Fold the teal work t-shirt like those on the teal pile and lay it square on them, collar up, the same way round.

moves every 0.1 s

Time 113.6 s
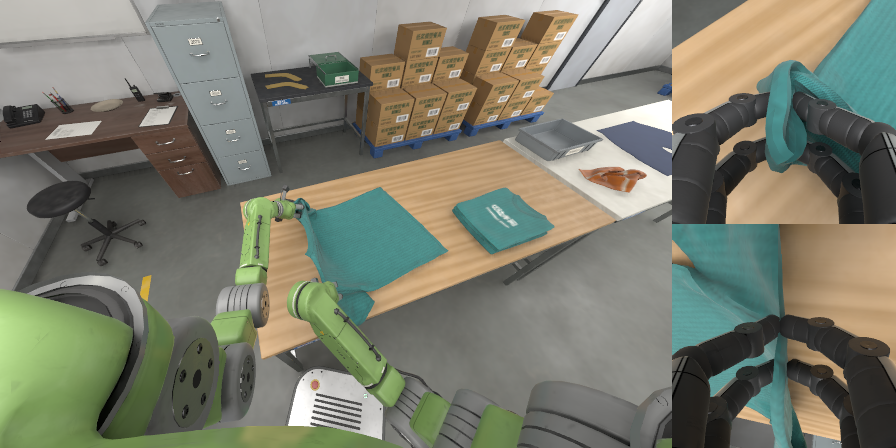C552 R492678315511591539407523471000t518493644i518504643m482508644r482492645e540648243 L458676408531568566590500457001t518510645i518493643m482491644r482507644e448629290 E510552

hold
R500500498 L499500498
R498502498 L498501498
R497505497499500501500 L496504497
R496507496 L493507496499499500500
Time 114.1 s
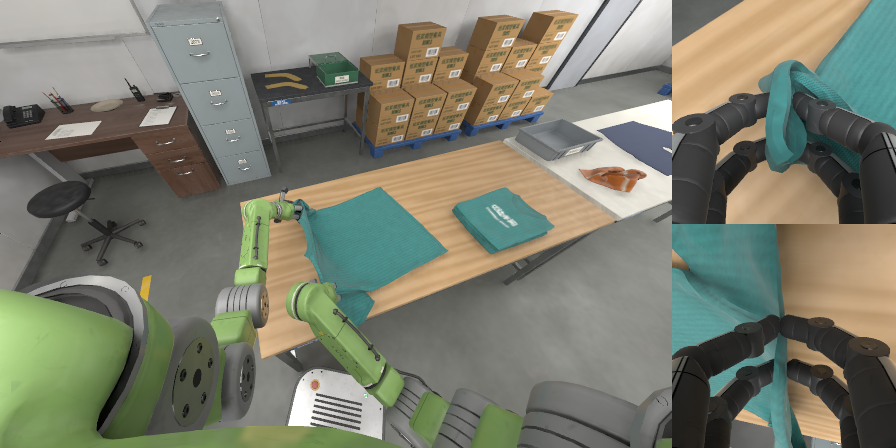C552 R491679314510592538407522471000t518493644i518504643m482508644r482492645e539648243 L456678407531568566590500457001t518510645i518493643m482491644r482507644e448629289 E510552

R494510496499500501500 L491510495
R492513495498499502500 L490511495499499501500
R492514495498499502500 L489513495499498501500
R493514495498500502500 L489514495
R493514495498500502500 L489514495499499500500
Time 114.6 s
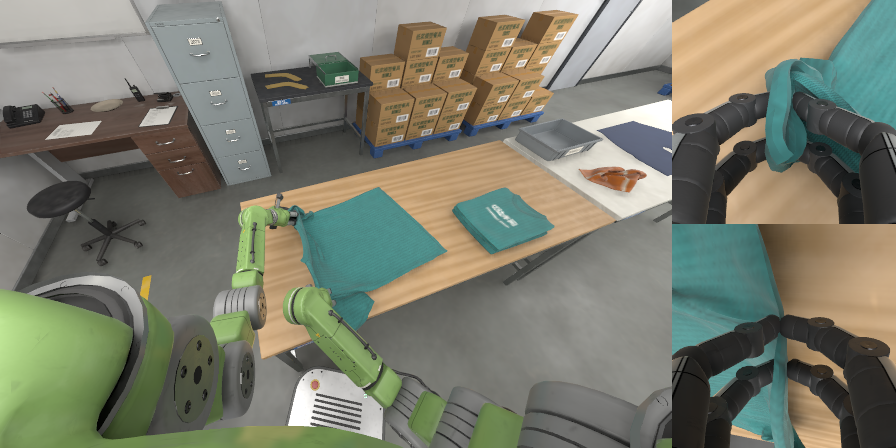C552 R487687312508593535407519470000t518493644i518504643m482508644r482492645e539648242 L450686405529570565591500459001t518510645i518493643m482491644r482507644e446631289 E510552

R493514495498499502500 L489514495499498501500
R493515496498499502500 L490514495499498501500
R494516496498500502500 L491515495
R494516495498500502500 L491515495499499500500
R494516495498500502500 L491516495498499501500
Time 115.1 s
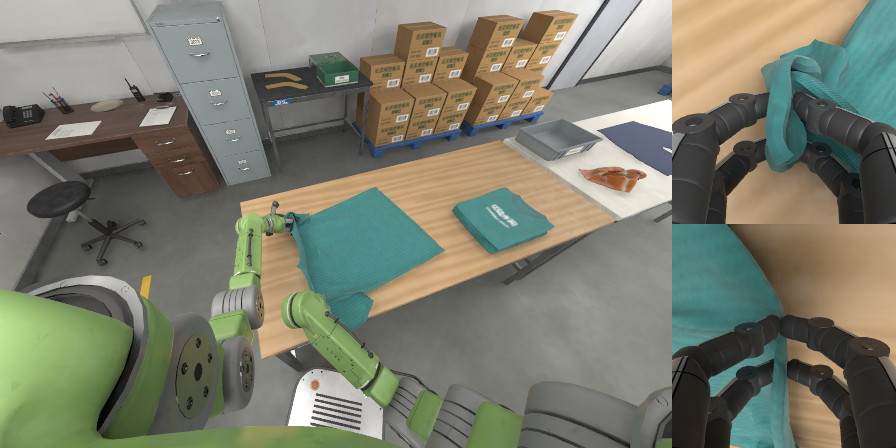C552 R483696310505595531406516468000t518493644i518504643m482508644r482492645e539648243 L445695403527571565592500462001t518510645i518493643m482491644r482507644e445632289 E510552

R495515496498500502500 L491515495
R496516496498500502500 L492515495499499501500
R496514497498500502500 L494512496
R497510497498499502500 L495509497
R499506498 L497507497499500500500
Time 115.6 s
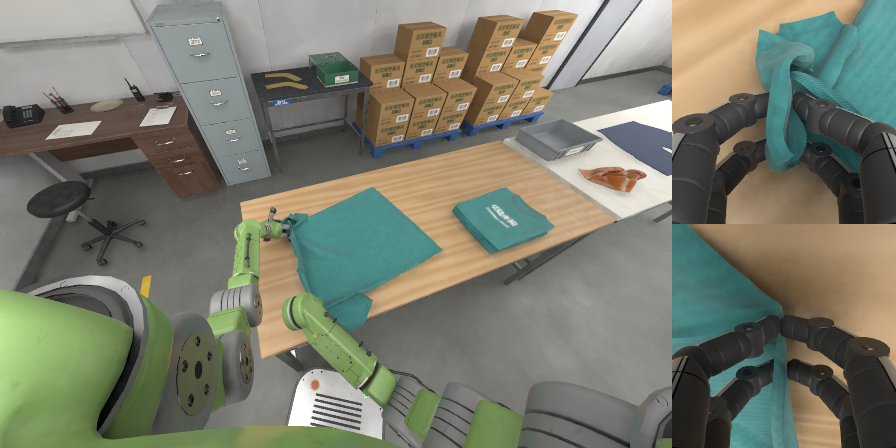C552 R480704309502596528406512467000t518492644i518504643m482508644r482492645e538648243 L441702401526573564593500462001t517510645i518493643m482491644r482507644e443633290 E510552

R500504498 L499503498
L500501498
L500500498
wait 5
R500499499
hold
hold
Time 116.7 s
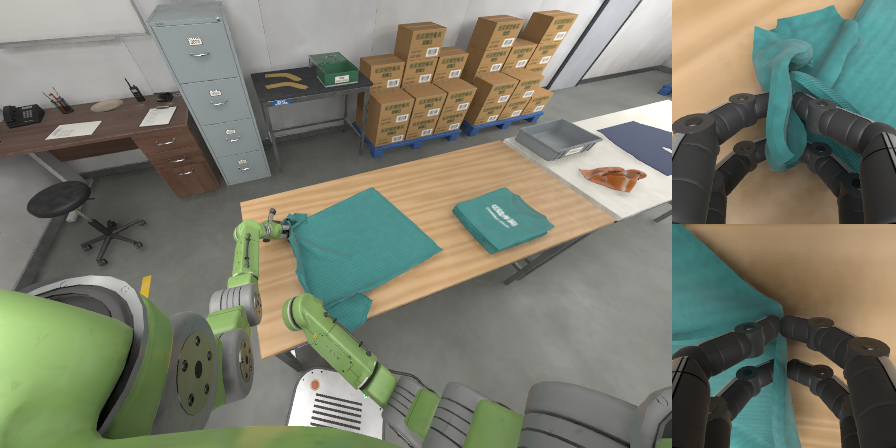C552 R480704309502596528406512467000t518492644i518504643m482508644r482492645e538648243 L440703401526573563593500462001t518510645i518493643m482491644r482507644e443633290 E510552

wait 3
Lt501476486
Rt500516491i500477485m500474485r500526484 Lt501482490i500524486m500526485r500476486
Rt500498498i500499497m500496496r500505496 Lt501500497i500503497m500504496r500497497
Rt500480502i500522503m500518502r500482502 Lt501517501i500481503m500483502r500519502
Rt500477502i500528503m500524502r500476502 Lt501521502i500474504m500476503r500525503
Rt500479502i500528503m500525503r500474502 Lt500521502i500473504m500475503r500527503
Rt500491501i500514501m500513501r500487501 Lt500509501i500487501m500487501r500515502
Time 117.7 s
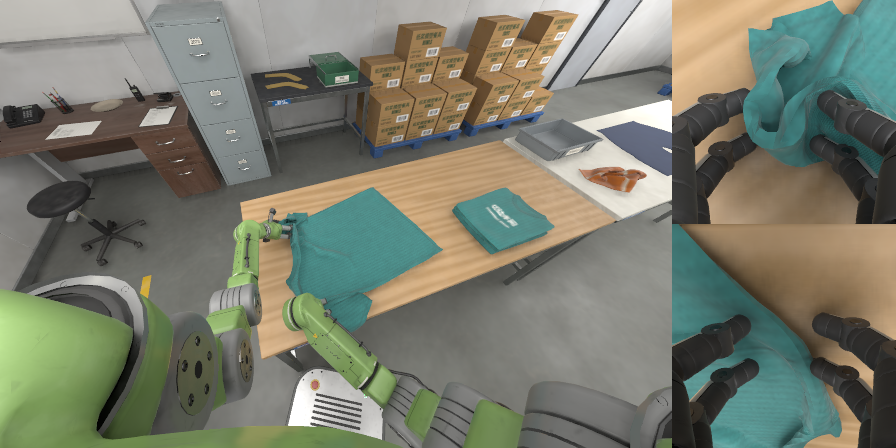C552 R480704309502596528406512467046t518468646i518530646m482530646r482469646e538648243 L440703401526573563593500462048t518533647i518469647m482469647r482531646e443633290 E510552

Rt500498500i500504500r500496500 Lt500502500i500496500m500496500r500508500
Rm500500501 Li500501500m500501500r500504500
Rt500501500 Lt500497499i500506499m500506499r500495499
Rm500499500 Lt500493499i500512498m500511498r500487498
Lt500491498i500514497m500513497r500484497
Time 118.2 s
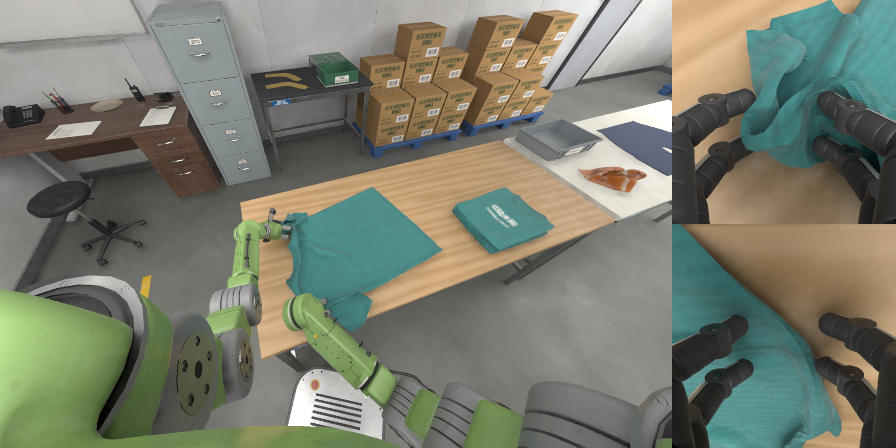C552 R480704309502596528406511467048t518468646i518532646m482532647r482468646e538648243 L440703401526573563593500462037t518528646i518475646m482474645r482527645e443633290 E510552

Li500509498m500509498r500490498
Lt500496500i500503500m500504500r500496500
Lt500499501m500500501
L501499500i500498501r500501501
L502499500i500499501m500499501r500501501
Li500499501m500499501
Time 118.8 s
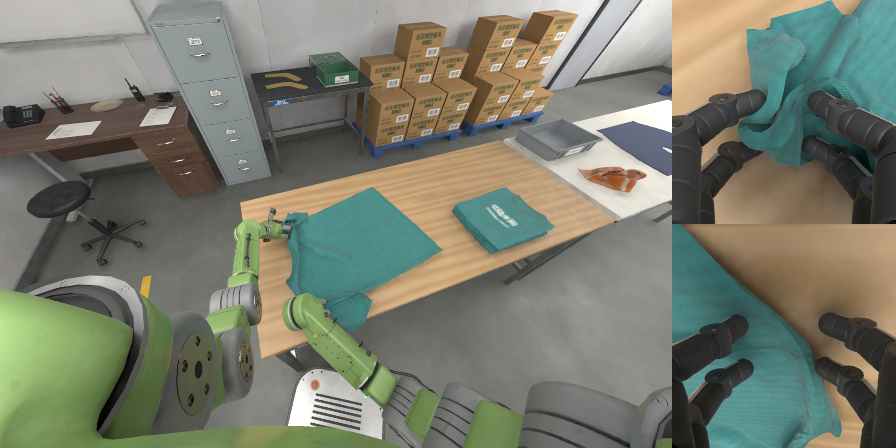C552 R480704309502596528406511467048t518468646i518532646m482531647r482468646e538648243 L441703401526573563593500462028t518523646i518480645m482479645r482522645e443632290 E510552

Li500499501m500499501r500501501
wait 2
R500499499m500501500 L499498498
R498498498t500498500i500501500m500502500r500499500 L497496496t500501500i500499500m500499500r500501500
R495497497 L494494494t500505501i500493501m500493501r500506501
R492495496t500497500i500503500m500503500r500497500 L491491492t500503501i500495501m500495501r500504501
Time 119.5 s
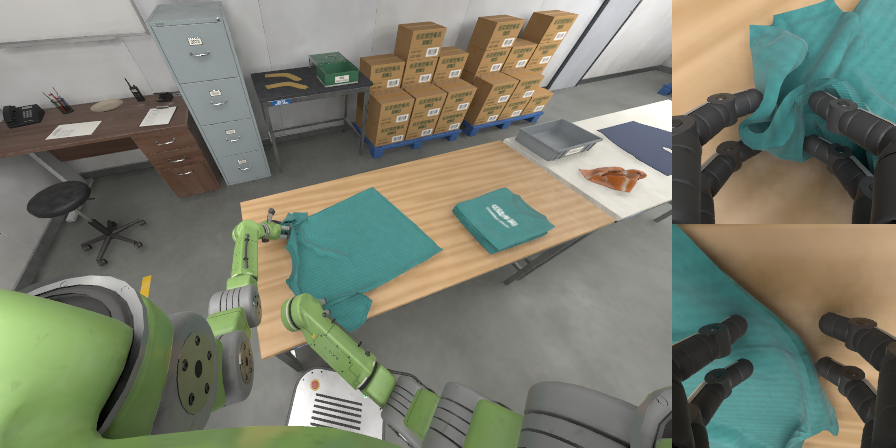C552 R478704308502596528406511467049t518467646i518532646m482533647r482467646e537648243 L439702400526573563593500462032t518525646i518477646m482477646r482524646e443633289 E510552

R491492495m500503500 L488487489t500508500i500490500m500491500r500509500
R491490495t500497500i500503500m500503500r500497500 L486484488t500502500i500497500m500497500r500502500
R494486497i500503500m500503500r500497500 L486481488499499501500t500506500i500493500m500493500r500507500
R498483499t500497500i500503500m500503500r500497500 L488480488498498501500t500502500i500497500m500497500r500503500
R501480501i500503500m500503500r500497500 L490479488498498501500t500507500i500492500m500492500r500508500
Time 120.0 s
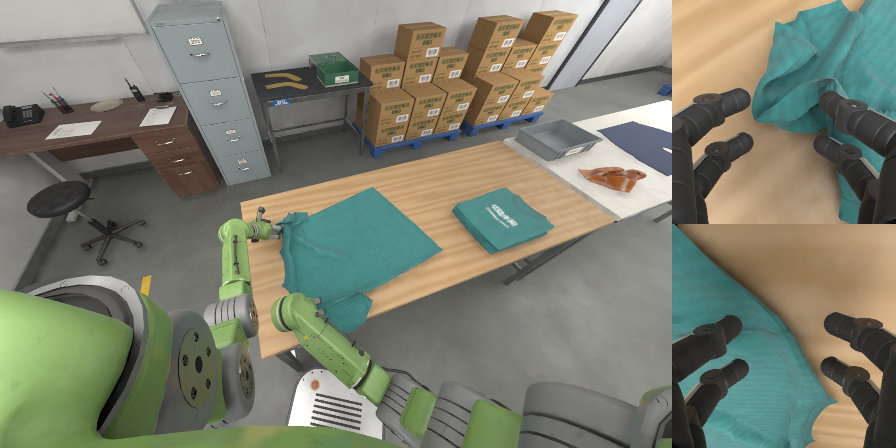C552 R475698307502596528406511467057t518463646i518536646m482536647r482464646e535647245 L432693394524574563593500464049t518532647i518468647m482468647r482532647e442633283 E510552

R502478502t500497500i500503500m500503500r500497500 L492478489498499501500t500502500i500498500m500498500r500502500
R502476502 L493477490498499501500t500506500i500494500m500493500r500506500
R502476503t500498500i500502500m500502500r500498500 L493477491498498501500t500502500i500498500m500497500r500502500
R503475504 L494478492498498501500t500505500i500495500m500495500r500505500
R504475504t500499500i500502500m500502500r500498500 L496479493498499500500
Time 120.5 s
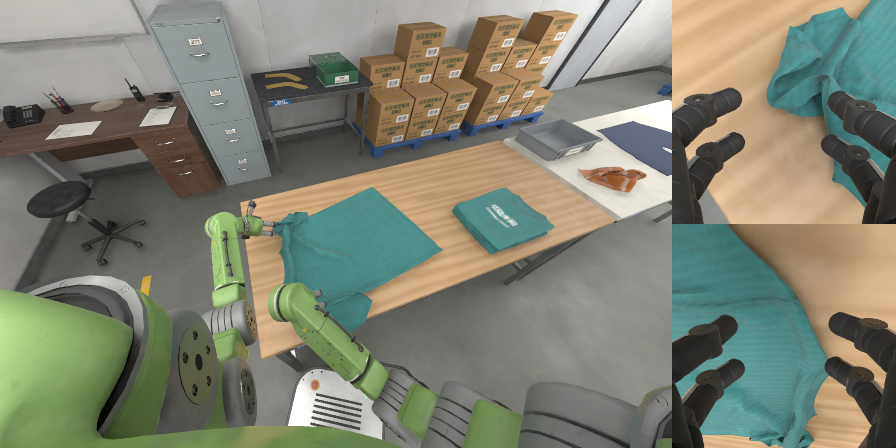C552 R475685309502596528406511467063t518460646i518539646m482539646r482461646e533646247 L427681389521577561594501467060t518538647i518462647m482462647r482538647e442631279 E510552

R505474504t500499500 L498480493498499500500
R505475504 L499481494498499501500
R505480504 L500483496499499501500
R505484503 L501486497499499500500
R504489502 L501492497
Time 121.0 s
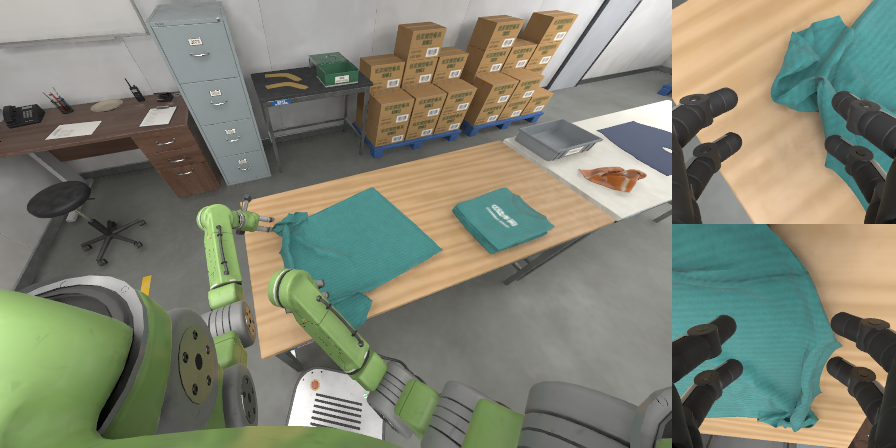C552 R478673312502596528406511467065t518460646i518541646m482541646r482459646e531644250 L426673387519579559595500469065t518541647i518460647m482460647r482540647e442629278 E510552

R502493501 L501494498
hold
R501499499
hold
hold
hold
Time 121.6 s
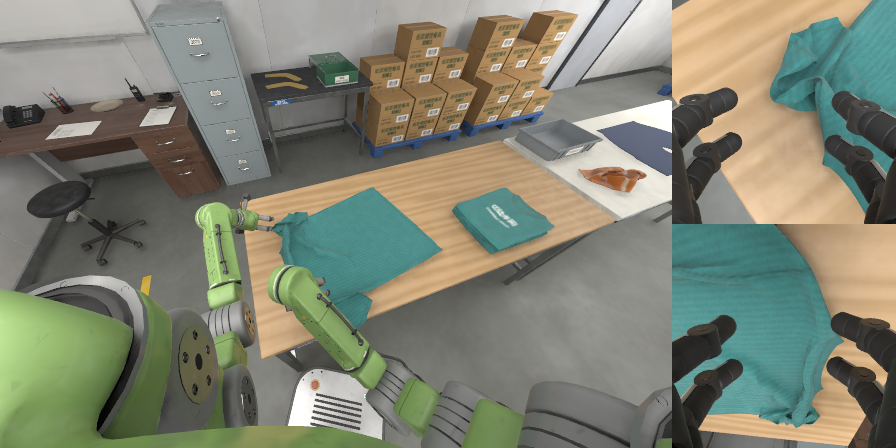C552 R478671312502596528406511467065t518460646i518541646m482541646r482459646e530644250 L426671386519579559595500469065t518541647i518460647m482460647r482540647e443628278 E510552

B503496506
B508488516
B514479527
B520471537
B526465546
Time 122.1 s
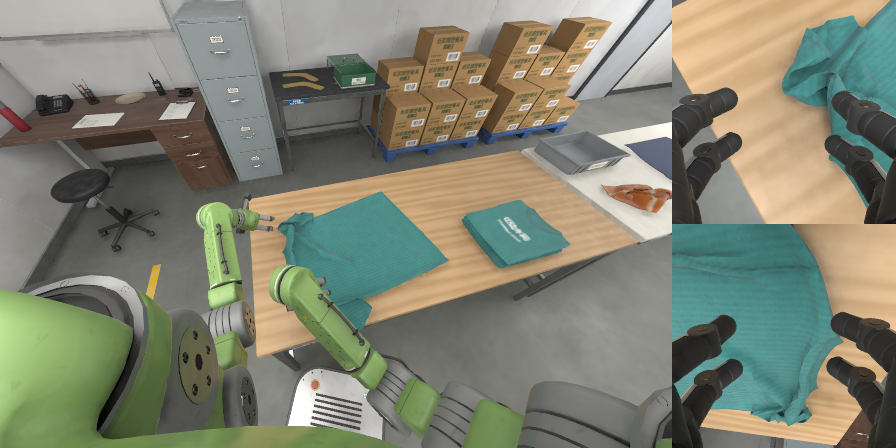C552 R480671313502596528406512467065t518460646i518541646m482541646r482459646e531644249 L428671387519578559595500469065t518541647i518460647m482460647r482540647e443629279 E510552

B531459555
B534454562
B537451567
B539449570
B541447572
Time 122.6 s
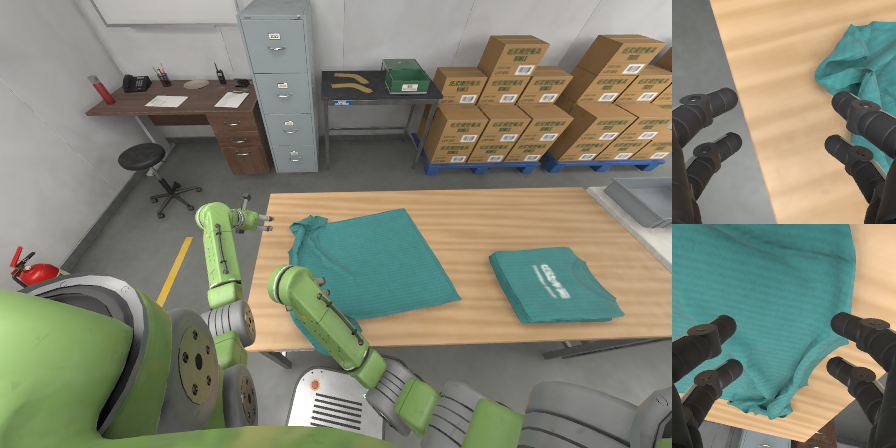C552 R478671313502596528406512467065t518460646i518541646m482541646r482459646e528644248 L426671387519579559595500469065t518541647i518460647m482460647r482540647e441628279 E510552

B541447572
B539449570
B537451567
B534455561
B530459555
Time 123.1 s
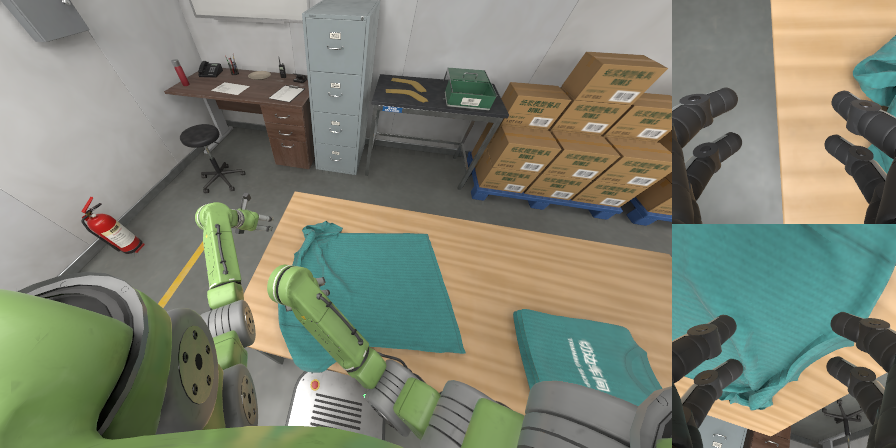C552 R478671312502596528406511467065t518460646i518541646m482541646r482459646e527644248 L426671386519579559595500469065t518541647i518460647m482460647r482540647e440628278 E510552

B525466546
B520472537
B514480526
B508488516
hold
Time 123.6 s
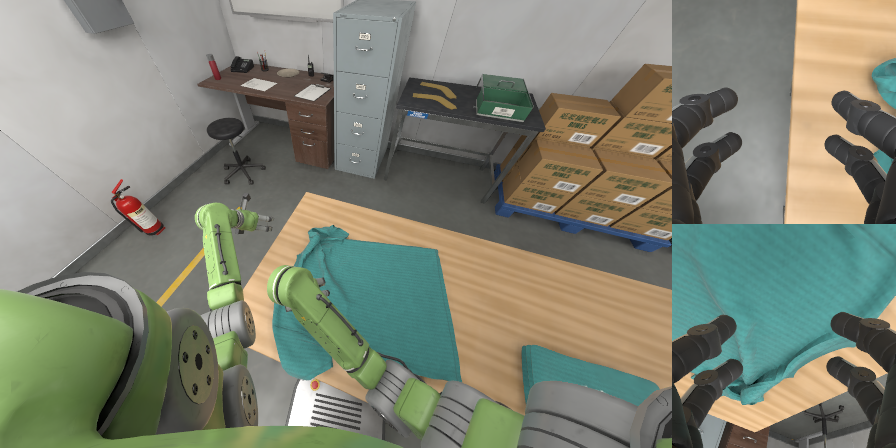C552 R477671312502596528406511467065t518460646i518541646m482541646r482459646e529644249 L425671386519579559595500469065t518541647i518460647m482460647r482540647e441628277 E510552

hold
hold
hold
hold
hold
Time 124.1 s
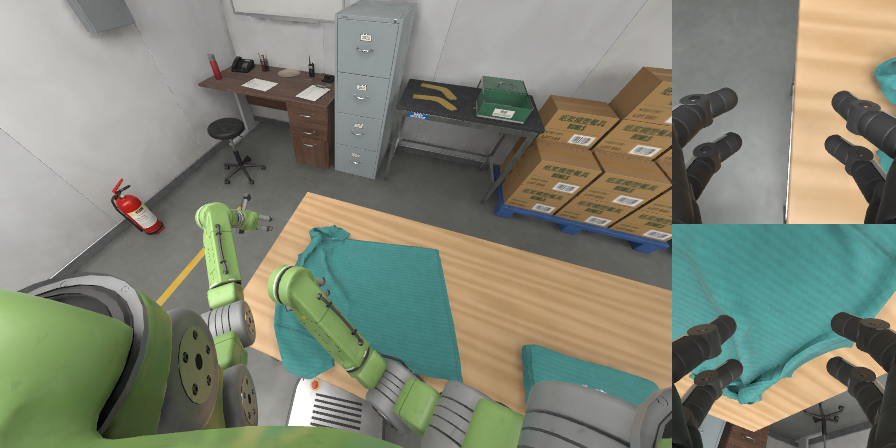C552 R478671312502596528406512467065t518460646i518541646m482541646r482459646e531644250 L426671386519579559595500469065t518541647i518460647m482460647r482540647e443628278 E510552

hold
hold
hold
E499501
E492512
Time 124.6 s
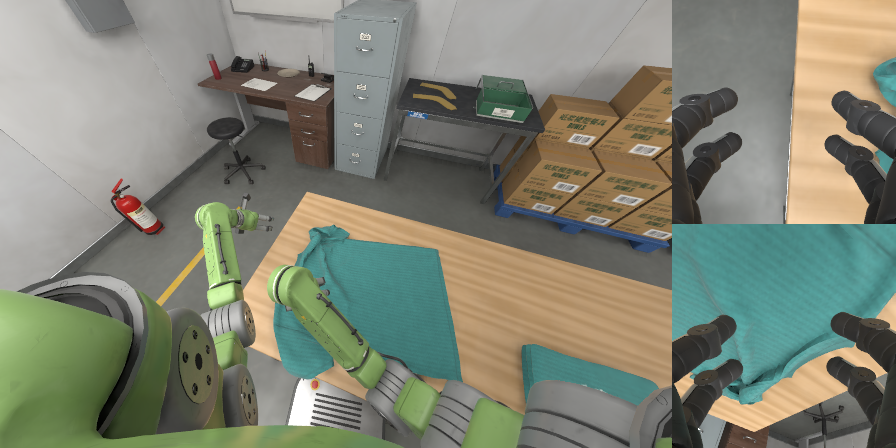C552 R478671312502596528406512467065t518460646i518541646m482541646r482459646e530644250 L426671386519579559595500469065t518541647i518460647m482460647r482540647e443628278 E510552

E477533
E463552
E460555
E472539
hold
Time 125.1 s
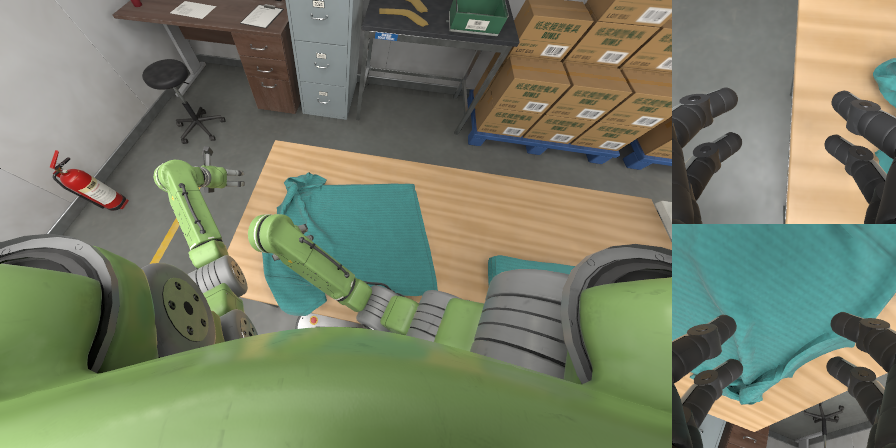C565 R465667311497596528413511452065t518460646i518541646m482541646r482459646e527640258 L401667375509579561599500485065t518541647i518460647m482460647r482540647e435624271 E501565

hold
hold
hold
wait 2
R505499500 L502498500
R510498502500499500500 L503498501499501501500
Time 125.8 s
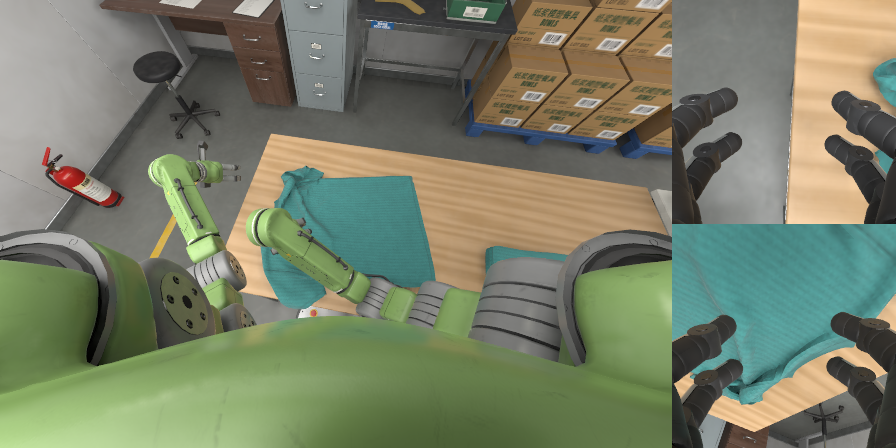C566 R465667311497596528413511451065t518460646i518541646m482541646r482459646e527640259 L400667375509579561599500486065t518541647i518460647m482460647r482540647e435624271 E500566

R518496505499498499500 L504496502498502503500
R526494507499498499500 L505495504498503504500
R536492510499497499500 L507494506497504505500
R544491513498496498500 L509492507496505506500
R547490514498496498500 L510491508496506507500
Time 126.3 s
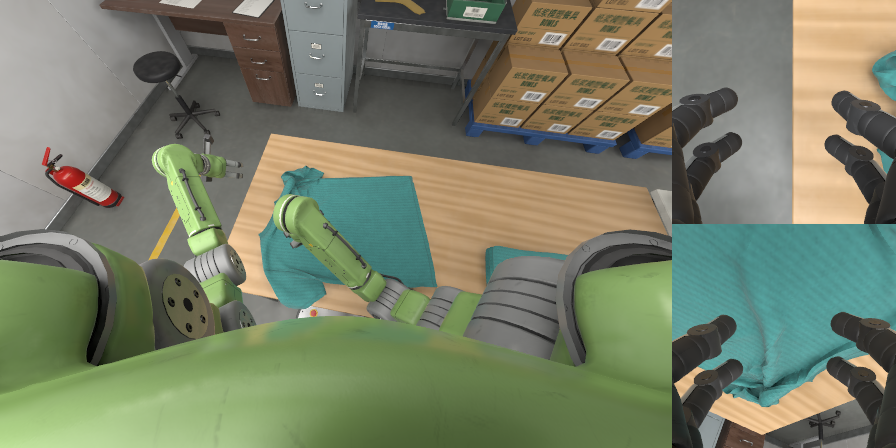C566 R481664316497597525416512446065t518460646i518541646m482541646r482459646e534641258 L403665378506582556598507480065t518541647i518460647m482460647r482540647e435622275 E500566

R546491515499496498500 L509492508496506507500
R546491515499495498500 L509492508496505506500
R546491515498495498500 L510492507495505506500
R546491515498495498500 L510491507495506507500
R546491515498496497500 L511492506495506508500
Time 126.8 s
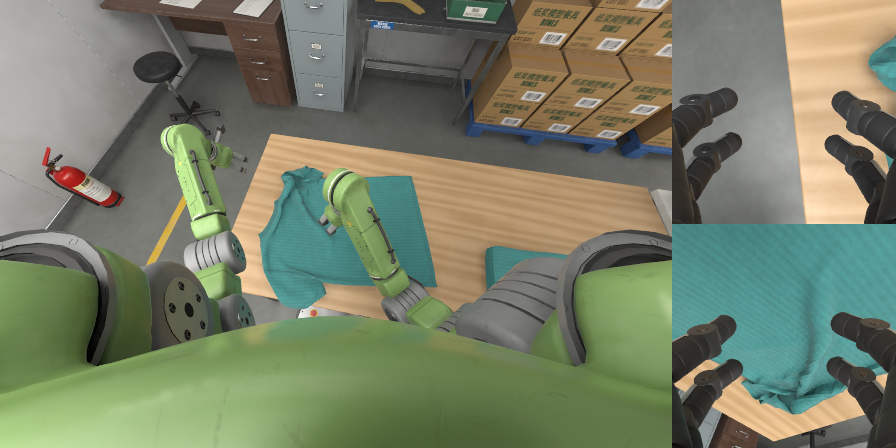C566 R505659325497598522422512438065t518460646i518541646m482541646r482459646e542639257 L407661382501587549593517468065t518541647i518460647m482460647r482540647e436618281 E500566

R546492515498496497500 L511492506495506508500
R546492515498495497500 L512492506495506507500
R546492516499494497500 L512491505495507507500
R544492516499493498500 L512491504495508507500
R541493515499491498500 L511493504496512506500
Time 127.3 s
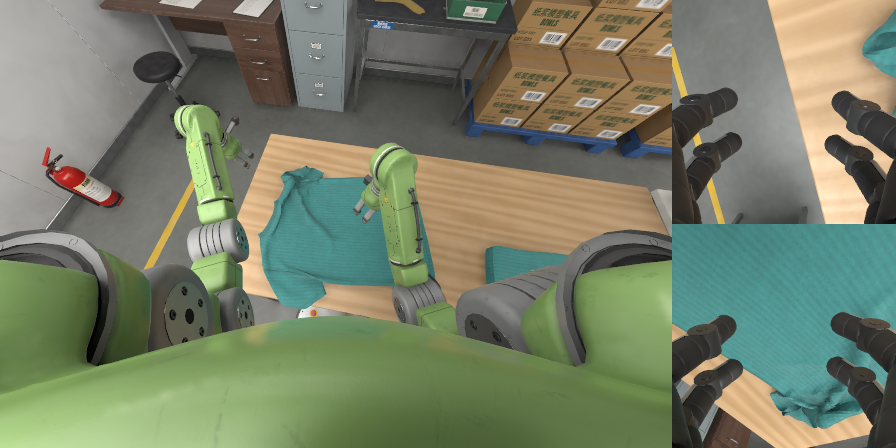C566 R530654334499598517430512430065t518460646i518541646m482541646r482459646e546633259 L413657385494591540585526454065t518541647i518460647m482460647r482540647e438614287 E500566

R539493514500489497500 L511493504497515505500
R538494514500488497500 L511493503497516504500
R537494514500487497500 L511492502496516504500
R536493513500487497500 L512493502496517504500
R536494513500488497500 L512493503497517504500
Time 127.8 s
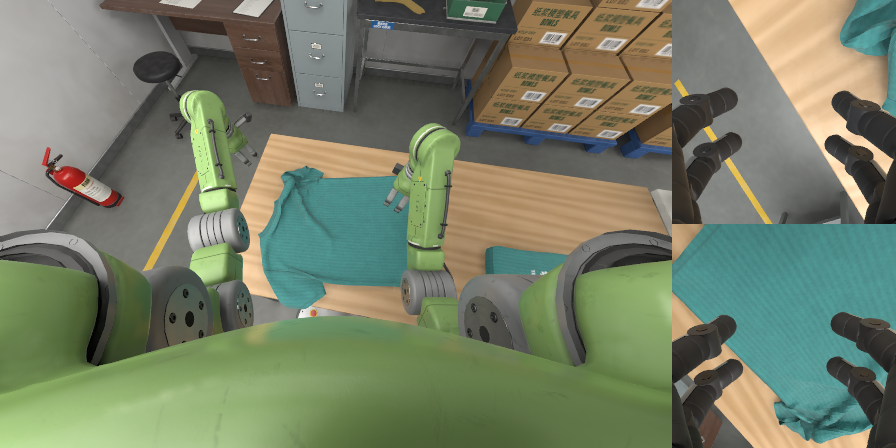C566 R551651342499599516448513415065t518460646i518541646m482541646r482459646e549627265 L419653388498594535565528429065t518541647i518460647m482460647r482540647e439611292 E500566

R535494514500488498500 L512494502497516504500
R534494513500487498500 L512493502496516504500
R534494513500487497500 L512493501496517504500
R533495513500488497500 L512493501497517504500
R531495513500488498500 L512494501496516504500
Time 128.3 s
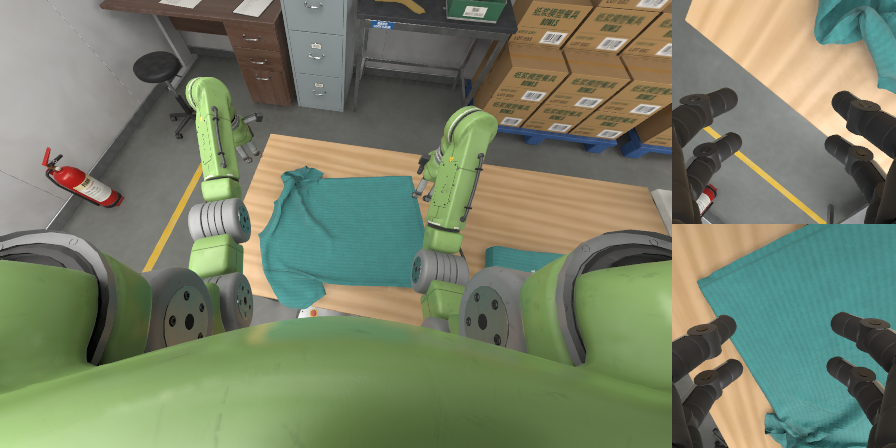C566 R569649350499599514471514405065t518460646i518541646m482541646r482459646e555622274 L425650389500596529537527411065t518541647i518460647m482460647r482540647e440607296 E500566

R531496512500487497500 L513493501496516504500
R530496512501487497500 L513493500497516504500
R528496512501488498500 L513495499497516504500
R523496510500490498500 L511494499497514504500
R518497507500492498500 L508495499497510503500
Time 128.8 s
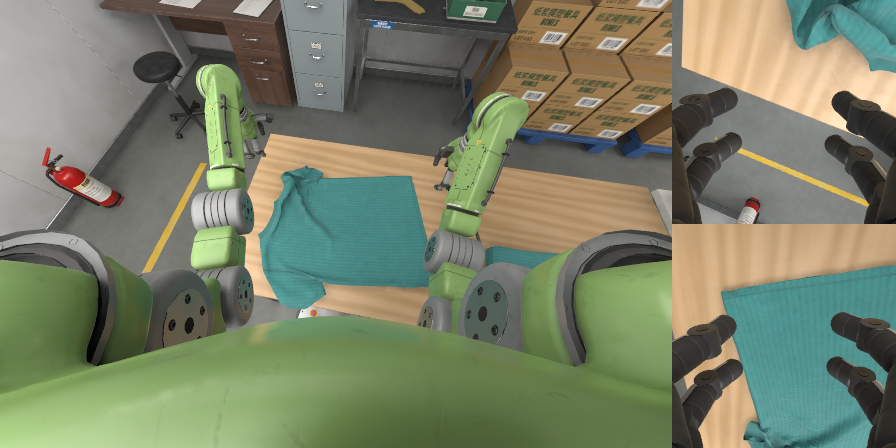C566 R585647357499599514494514401065t518460646i518541646m482541646r482459646e562617282 L432647389500597523507523403065t518541647i518460647m482460647r482540647e442604300 E500566

R512498504500495499500 L506497499498507502500
R506498502500497499500 L504498499499504501500
R502499500 L501499498500502500500
hold
hold
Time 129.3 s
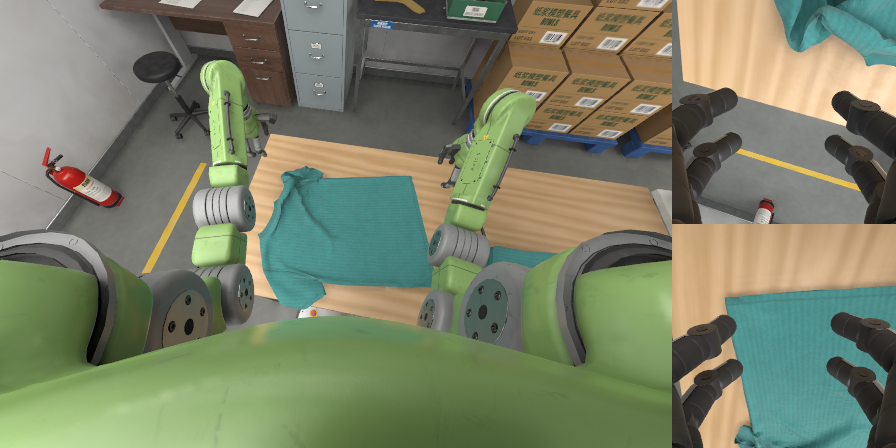C566 R588647358500599513500513401065t518460646i518541646m482541646r482459646e563616284 L434647389500598521499521402065t518541647i518460647m482460647r482540647e443603301 E500566

hold
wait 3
R499499499 L499500499
hold
hold
hold
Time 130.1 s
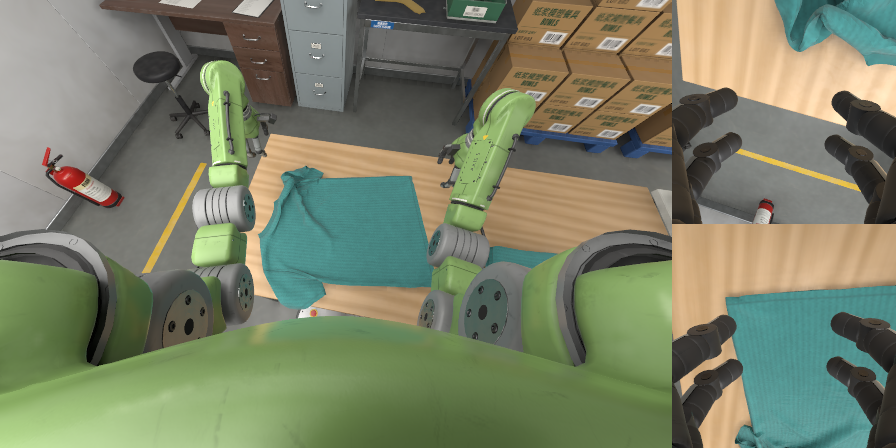C566 R588647359500599514500514401065t518460646i518541646m482541646r482459646e563616284 L434647389500598521499521402065t518541647i518460647m482460647r482540647e443603301 E500566

R500501499 L500501499
R500506499e500508501 L500506499e500506502
R500513499e500515501 L500513499e500514502
R499521499e500521501 L500520498e500520501
R499525499e500524500 L500525499e500523501
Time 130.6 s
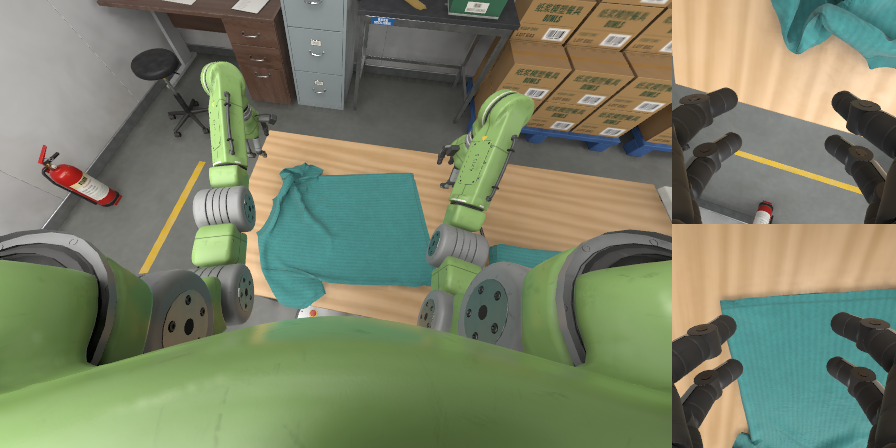C566 R588648359500599514500514401065t518460646i518541646m482541646r482459646e563615284 L434648389500598521499521402065t518541647i518460647m482460647r482540647e443602301 E500566

R500526499e500525500 L500526499e500524501
R500523499e500523501 L500523499e500522501
R500519499e500521501 L499520498e500520502
R499518499e500520501 L499519498e500520502
R499519499e500521501 L500519499e500520502
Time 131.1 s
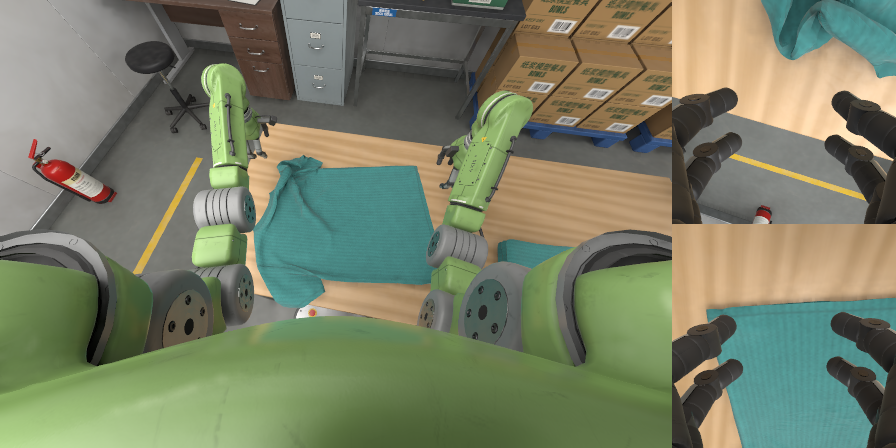C566 R588648359500599514500514401065t518460646i518541646m482541646r482459646e563616284 L434649389500598521499521402065t518541647i518460647m482460647r482540647e443603301 E500566

R500521498e500522501 L500520499e500521502
R500518499e501520501 L500518499e500520502
R500513499e501516502 L500513499e500517502
R500506499e501509502 L500506499e500509502
hold
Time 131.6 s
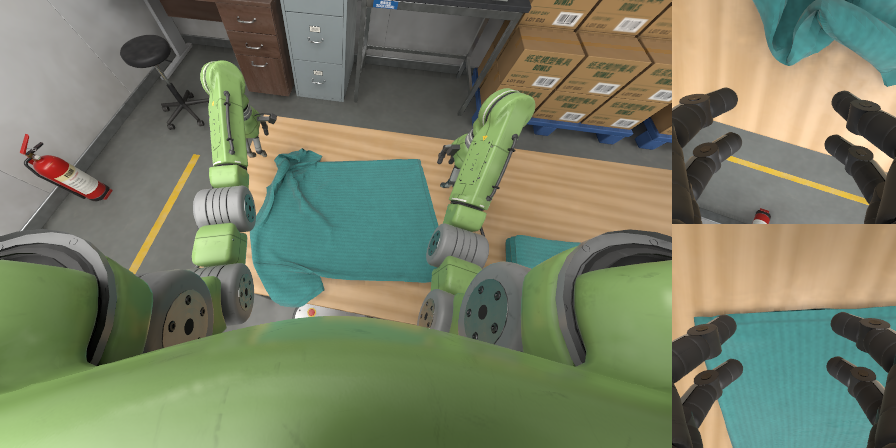C566 R588647359500599514500514401065t518460646i518541646m482541646r482459646e563616284 L434647389500598521499521402065t518541647i518460647m482460647r482540647e443603301 E500566

hold
hold
hold
R499500501 L500501497499500499500i500501500m500501500r500499500
R498500503 L500501494499500498500t500497500i500503500m500503500r500497500
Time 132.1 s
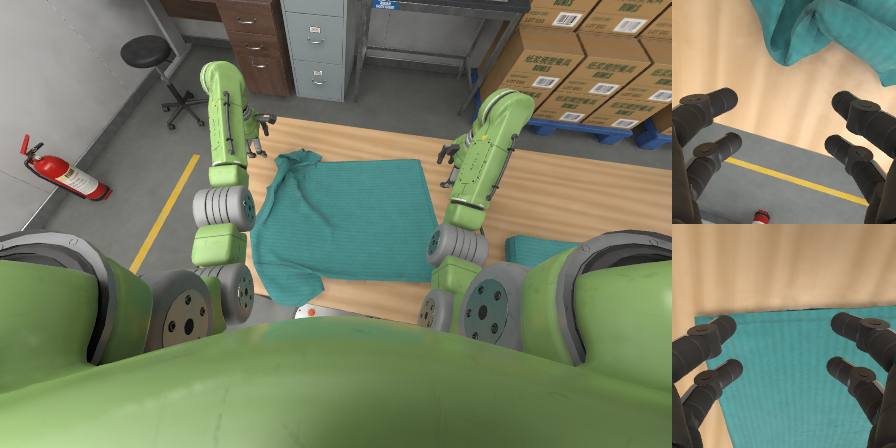C566 R588647359500599514499514401065t518460646i518541646m482541646r482459646e563616284 L434648389501598520499520402065t518541647i518460647m482460647r482540647e443603301 E500566

R496500505 L501502490498500496500t500496500i500505500m500505500r500495500
R495500508499500500500t500501500i500499500m500499500r500501500 L502503487497501494500t500488498i500516497m500516497r500484497
R494501512 L503505483497501491500t500496500i500504500m500504500r500496500
R493503515498499500500t500502500i500498500m500498500r500502500 L503507480496501489500t500494500i500505500m500505500r500495500
R492504516498499500500t500504500i500494500m500494500r500506500 L503509480495501489500t500497501i500503501m500503501r500497501
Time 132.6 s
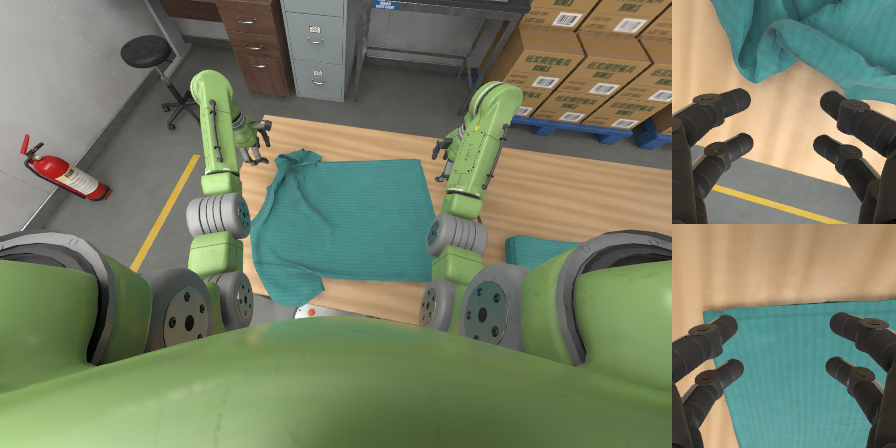C566 R585649366500599511500511401063t518461646i518539646m482540647r482461646e563615290 L436650380516598514501515401046t518531646i518469646m482469646r482531646e440604297 E500566

R492504517499500500500t500502500i500498500m500498500r500502500 L503510481494501489500t500494500i500507500m500507500r500493500
R493506518499500500500t500504500i500495500m500495500r500505500 L503510481494501488500t500494500i500505500m500505500r500496500
R493507518498499500500t500501500i500499500m500499500r500501500 L503510483495501488500t500494500i500506500m500506500r500494500
R493507517 L503511484495501489500t500494500
R493507517499500500500t500501500i500499500m500499500r500501500 L502512485495501489500t500494500i500504500m500504500r500494500
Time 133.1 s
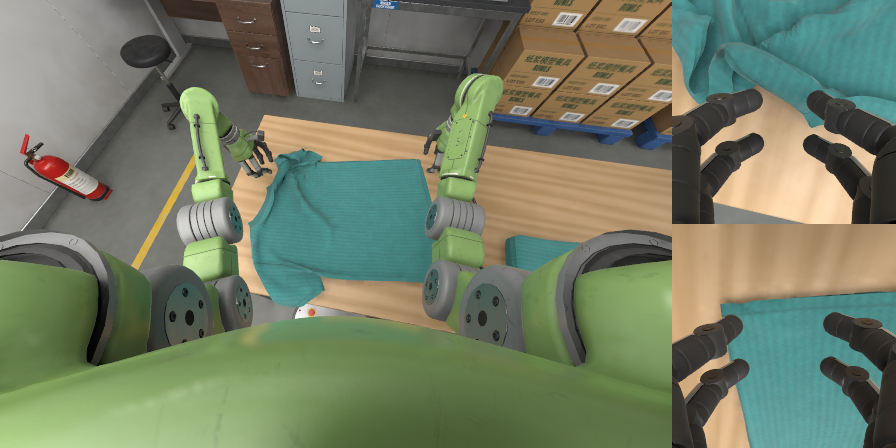C566 R581653376500600507501507400055t518464646i518535646m482536647r482464646e563612299 L438657371536593504501504400029t518522646i518478646m482478646r482523646e437605294 E500566

R493507518498500500500t500501500i500500501m500499500r500501500 L502512486495501490500i500505500m500504500
R493508519t500502500i500499500 L502512488496501492500t500496500m500504500r500496500
R494510520499500500500t500504499i500495499m500494499r500506499 L503514489498501495500t500496500i500505500m500504500r500496500
R494512520498500500500t500502500i500498500m500498500r500502500 L503514489t500496500i500505500m500504500r500496500
R494513519t500503500i500495500m500495500r500505500 L503514490t500496500i500505500m500504500r500496500
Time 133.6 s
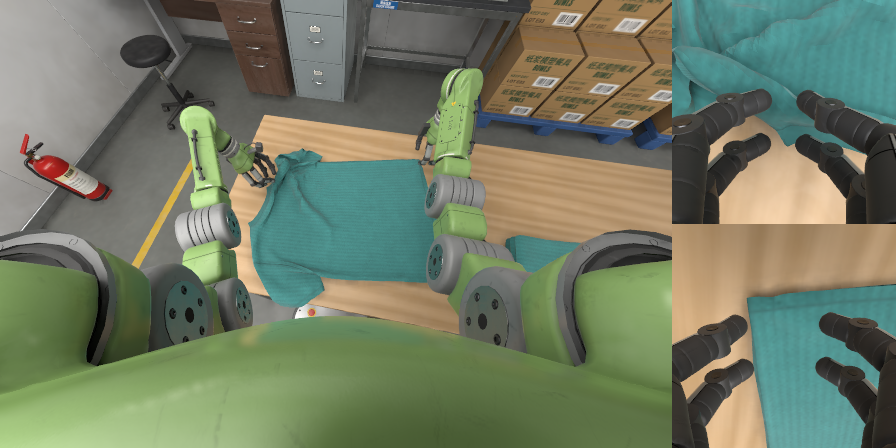C566 R578659387500600502501502400049t518467646i518533646m482532646r482468646e562606309 L440664365546589500500500400015t518515646i518484646m482483646r482517646e435607291 E500566

R495514518499500500500t500507499i500489498m500490498r500510498 L502514491t500496500i500505500m500504500r500496500
R496512515t500501500i500498500m500498500r500502500 L502513493m500504500r500496500
R496509511500500500500t500498501i500503501m500503501r500497501 L501510495t500497499i500506498m500506498r500495498
R497506507500500500500 L501506496t500490496i500515494m500515494r500485494
R499502504 L500503497t500499500i500502500m500502500r500498500
